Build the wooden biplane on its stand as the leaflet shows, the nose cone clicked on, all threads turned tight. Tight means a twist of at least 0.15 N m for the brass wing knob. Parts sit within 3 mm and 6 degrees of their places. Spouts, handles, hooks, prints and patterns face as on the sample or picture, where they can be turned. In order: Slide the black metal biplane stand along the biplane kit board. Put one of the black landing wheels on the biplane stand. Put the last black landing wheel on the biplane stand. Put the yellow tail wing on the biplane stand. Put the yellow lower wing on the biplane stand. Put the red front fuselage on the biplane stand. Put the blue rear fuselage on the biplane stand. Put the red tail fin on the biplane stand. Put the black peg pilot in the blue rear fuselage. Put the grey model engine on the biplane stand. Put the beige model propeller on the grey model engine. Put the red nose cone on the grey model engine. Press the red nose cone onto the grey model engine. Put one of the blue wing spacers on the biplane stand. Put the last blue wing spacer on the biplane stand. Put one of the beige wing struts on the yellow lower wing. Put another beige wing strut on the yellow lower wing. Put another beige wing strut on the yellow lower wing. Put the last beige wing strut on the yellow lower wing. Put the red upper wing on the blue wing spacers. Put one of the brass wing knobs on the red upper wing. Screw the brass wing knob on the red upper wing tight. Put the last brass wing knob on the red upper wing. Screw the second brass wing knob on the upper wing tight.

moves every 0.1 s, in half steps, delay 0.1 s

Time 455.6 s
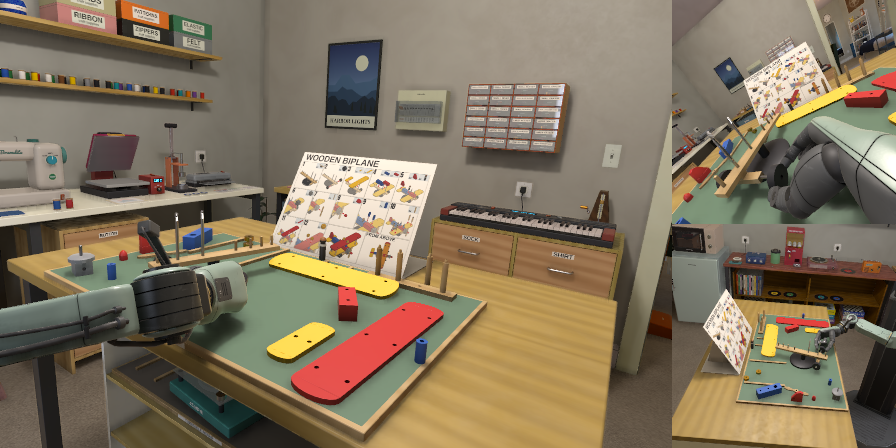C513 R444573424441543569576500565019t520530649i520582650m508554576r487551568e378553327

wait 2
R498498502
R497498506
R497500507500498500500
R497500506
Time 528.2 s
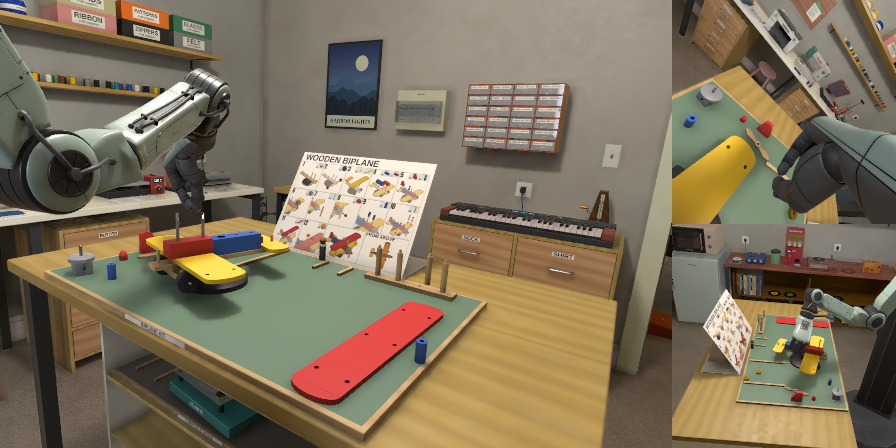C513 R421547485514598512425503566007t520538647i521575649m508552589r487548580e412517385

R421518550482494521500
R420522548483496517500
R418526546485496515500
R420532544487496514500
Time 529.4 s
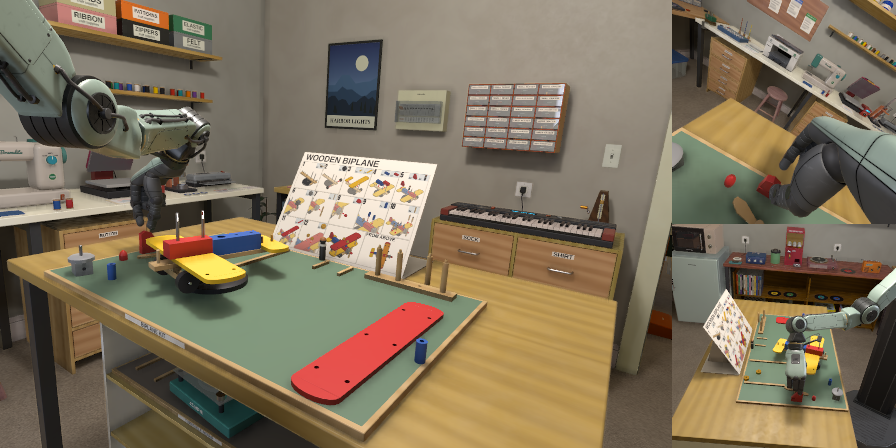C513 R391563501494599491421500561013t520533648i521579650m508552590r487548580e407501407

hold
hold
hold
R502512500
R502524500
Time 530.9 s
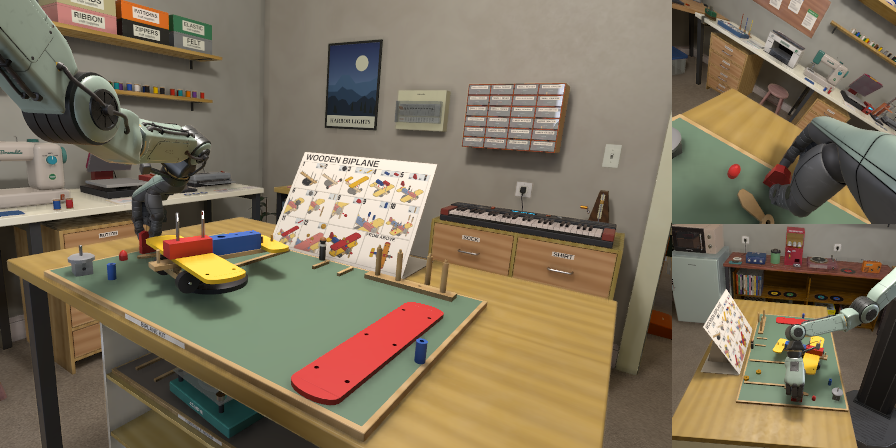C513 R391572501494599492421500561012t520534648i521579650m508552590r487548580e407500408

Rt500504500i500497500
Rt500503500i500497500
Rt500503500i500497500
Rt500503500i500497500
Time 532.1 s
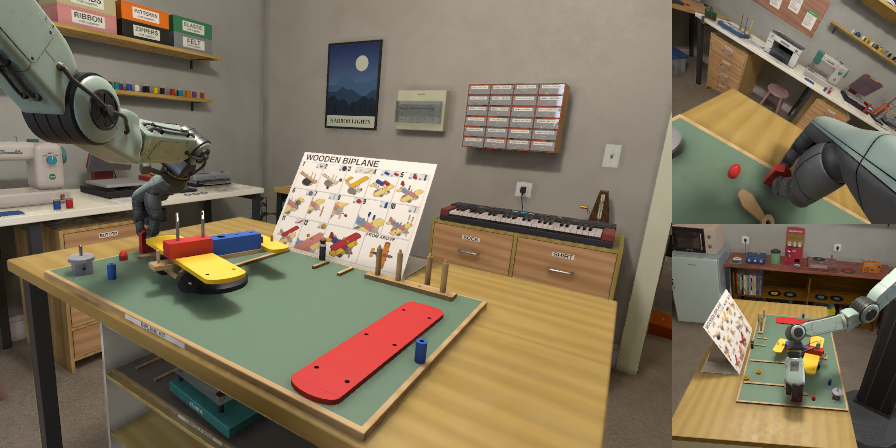C513 R391572501494599492421500561000t519544648i522571650m508552588r487548578e407500408

Rm500500496r500500497
Rm500500496r500500497
Rm500500496r500501497
hold
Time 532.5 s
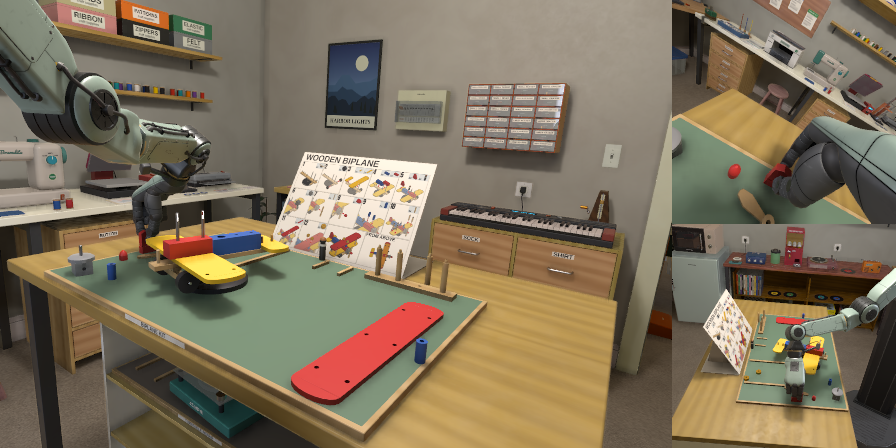C513 R391572501494599492421500561000t519545648i521570650m508552582r487549573e407500408

R500498500m500500496r500501497
R500486500
R502472498m500501497r500501497
R510462502495512495500
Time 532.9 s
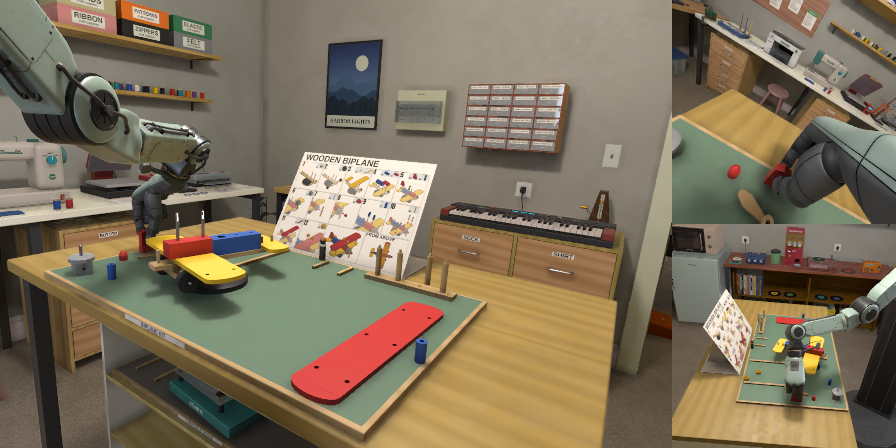C513 R391570501494599492421500561000t519545648i521570650m508552578r486550570e407501407

R520458504488526490500
R529464506482536486500m500501499r500501499
R538472505478544486500
R540478503478550488500
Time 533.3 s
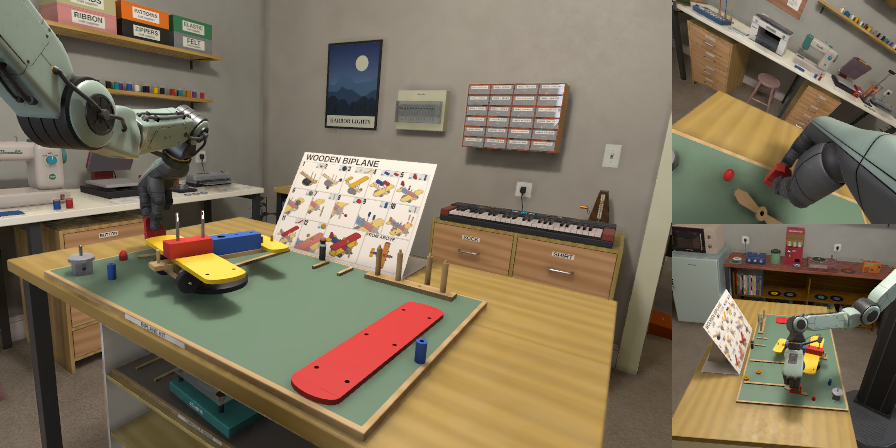C513 R395563501498599484433510574000t519545648i521570650m508553576r486551568e406502406

R542482502480550488500
R543484500482552486500
R543484500484552487500
R541486498486552489500
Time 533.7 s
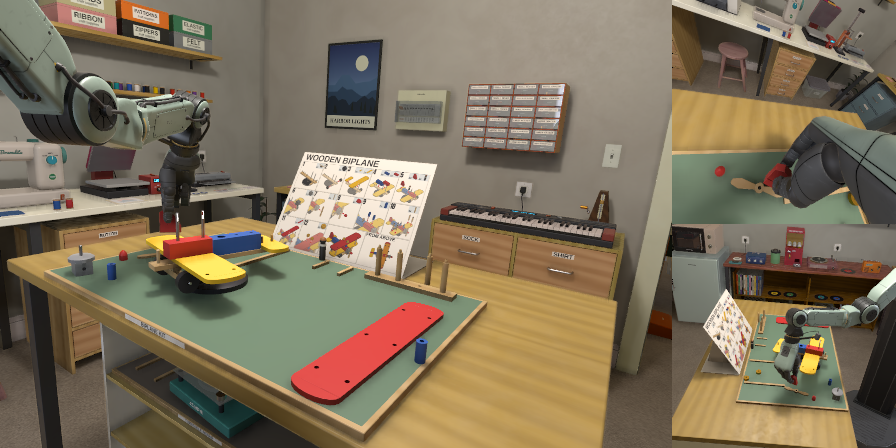C513 R406558501497595468473530592000t519545648i521570650m508554576r486551567e407500408

R542488496486554489500
R544488494488554490500
R544488494490554490500
R544488492492556490500
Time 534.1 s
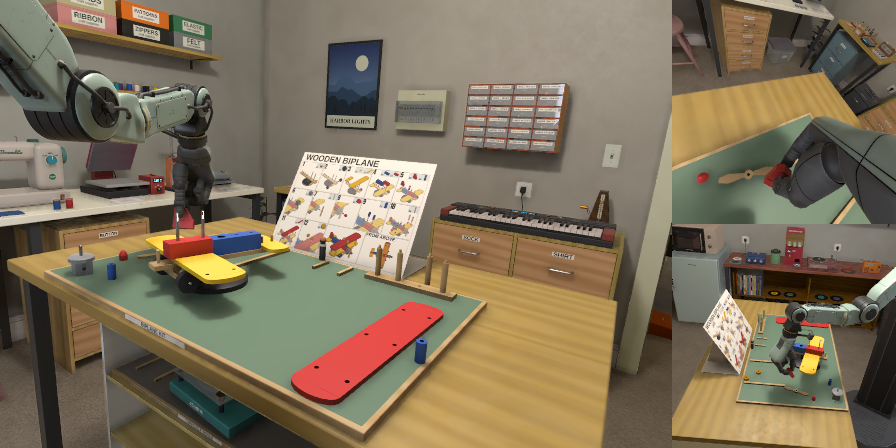C513 R414555500490592462509539592000t519545648i521570650m508554576r486551567e407499409

R542488492494556491500
R543490490494554491500
R543490488496554491500
R543490488498554489500
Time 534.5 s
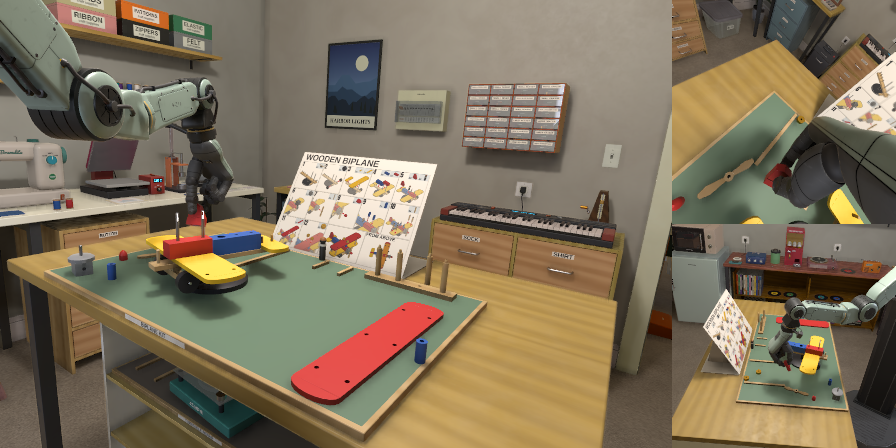C513 R425552497478591464553541574000t519545648i521570650m508554576r486551567e409498409

R543490486498554489500
R541488485498556489500
R541488485498556489500
R542490483500554488500
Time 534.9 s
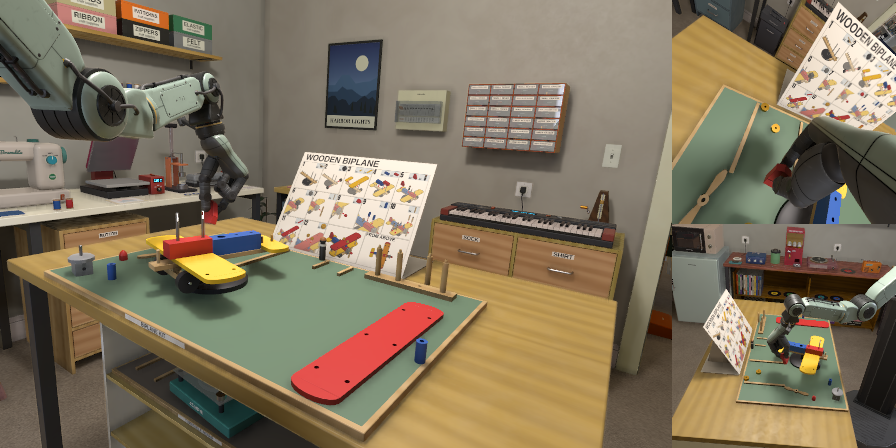C513 R434550495472593475582537543000t519545648i521570650m508554576r486551567e410498409

R542492481500554488500
R542492481500554488500
R542490481503552486500
R541490479503552484500
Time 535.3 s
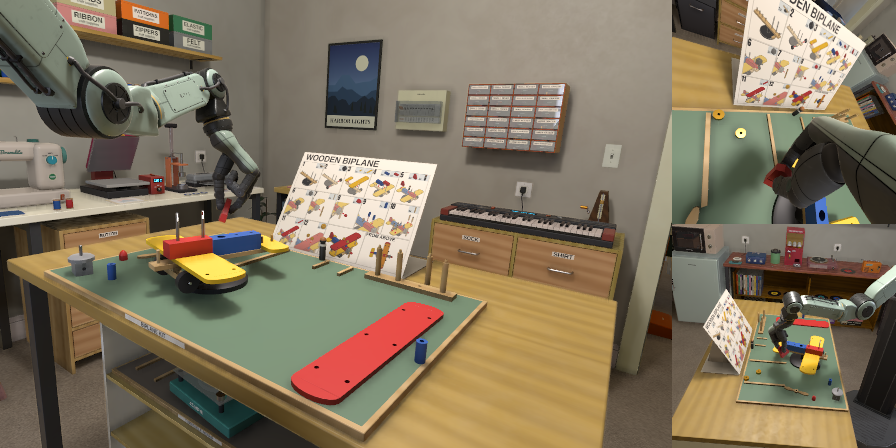C513 R444548491472595488596528505000t519545648i521570650m508554576r486551567e412497409

R541490479501552484500
R541492479501552482500
R541492479503552482500
R541492477504552480500
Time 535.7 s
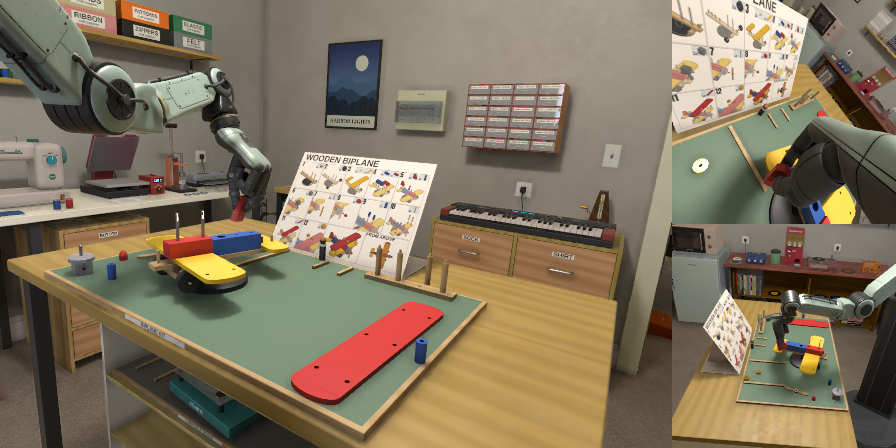C513 R453546487482598500593517467000t519545648i521570650m508554576r486551567e413495411

R541492475502550478500
R539496475502548478500
R539500477502546478500
R534504480501538482500
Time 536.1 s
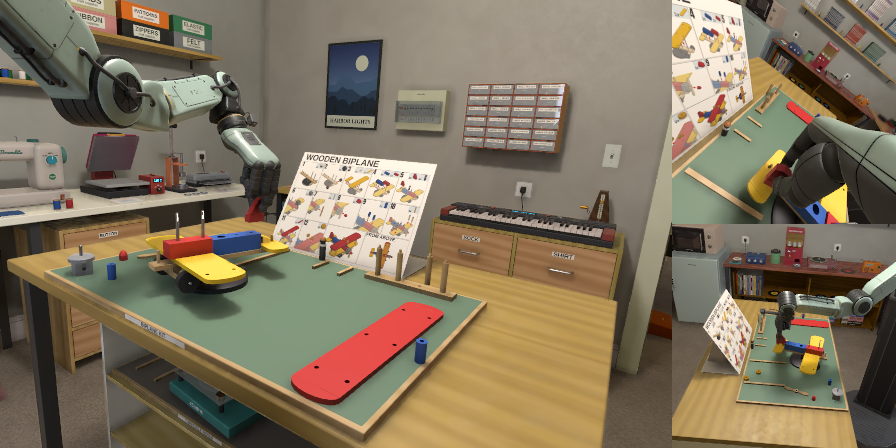C513 R463545482500600506575504434000t519545648i521570650m508554576r486551567e415492413

R526508482501528486500
R516512489500518492500
R507516495499508496500
R502514498
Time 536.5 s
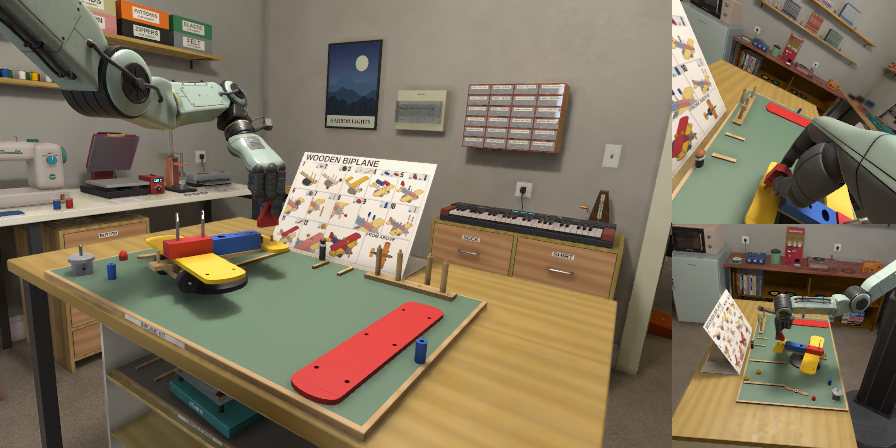C513 R469547479510599506561498421000t519545648i521570650m508554576r486551567e417489415

R498510500
hold
hold
R500500500
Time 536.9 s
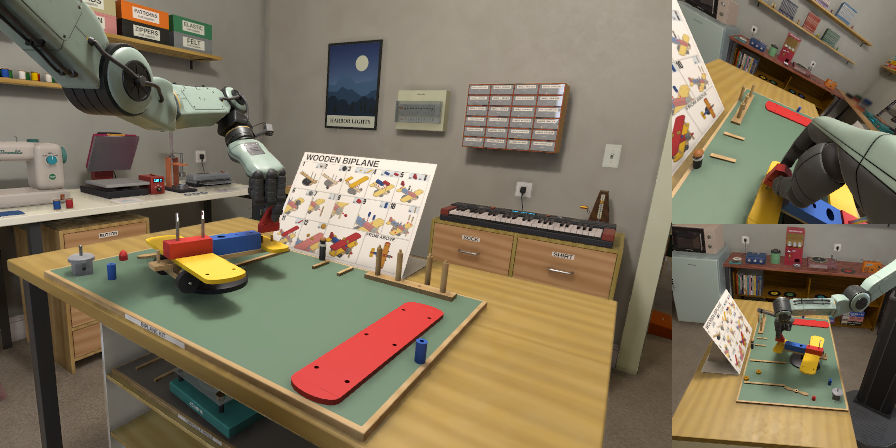C513 R469549479510599505561498421000t519545648i521570650m508554576r486551567e417489415

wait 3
R498500500
R496502497500502500500
R495506495
R494508497500502498500
R496506499
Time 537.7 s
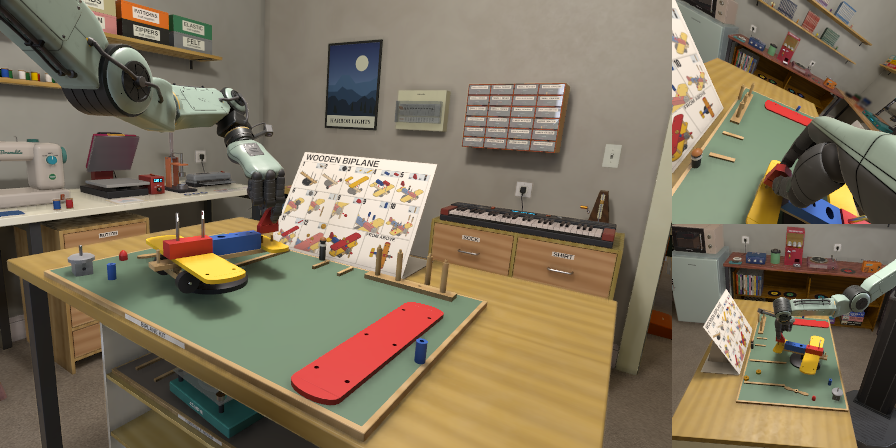C513 R468550478511599505561498420000t519545648i521570650m508554576r486551567e416490414

R500506500
R500506498
R500508498
R500508500
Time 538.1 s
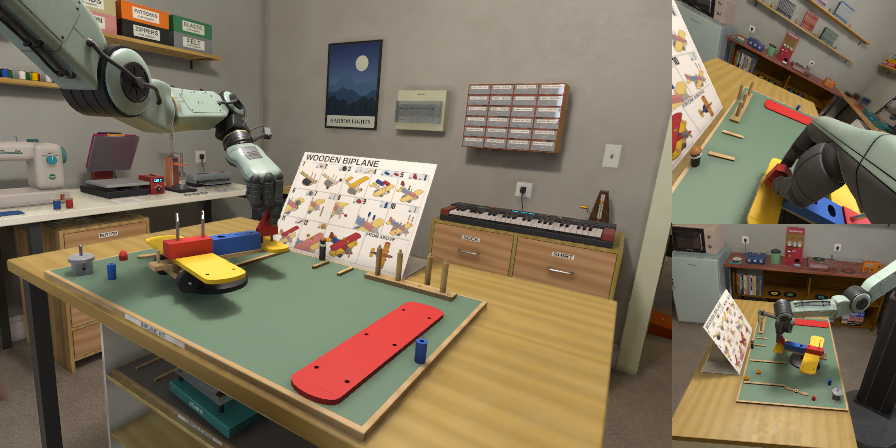C513 R468552478511599505560497420000t519545648i521570650m508554576r486551567e416490414

hold
hold
hold
R500502500
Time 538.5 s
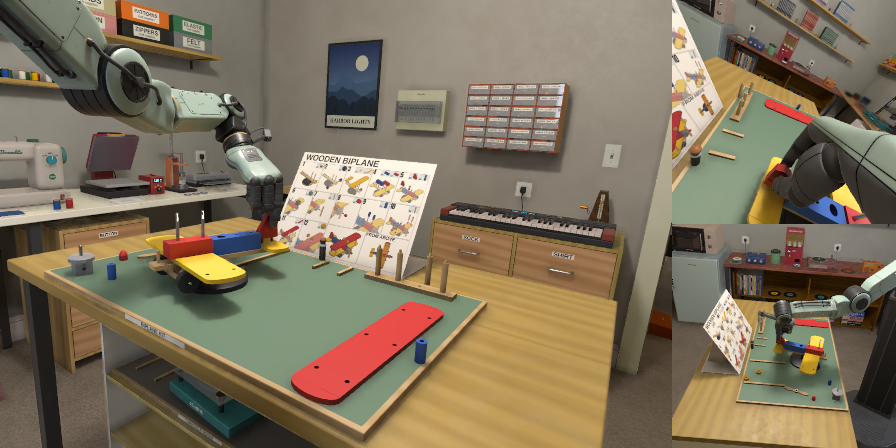C513 R468552478511599505560497420000t519545648i521570650m508554576r486551567e416490414

R500506500
R500510500500498500500
R500510502
R500508502498498500500
